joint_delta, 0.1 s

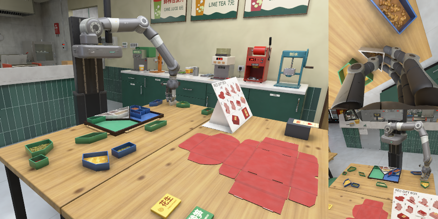R joints -98 77 -29 80 48 45 -134, 163 592 40, -8 3 -100, -95 31 8, 0, tips 0 -13 176, 30 8 178, 0 10 178, -30 8 179. Torso joints 978. Base. Camera 1525 -423 448, -79 55 -28, 56 83 2

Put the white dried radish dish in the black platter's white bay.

R500500500500500500500501t500515492i500493496m500492496r500492496 B500500500
